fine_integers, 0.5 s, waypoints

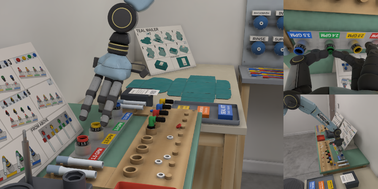R 808 -257 53, 20 3 -98, 36 93 10, 10, tips 0 -18 158, 30 110 168, 0 14 161, -30 110 168. Camera 844 692 375, -14 -95 -28, -99 15 0
80829,-25749,5315,5605,28925,1009,954,0,-1840,15806,3034,10959,16800,0,1444,16086,-3034,10957,16802

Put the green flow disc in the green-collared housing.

80831,-25750,5294,5605,28925,1011,1783,0,-2330,15791,3034,10970,16790,0,1859,16085,-3034,10967,16792
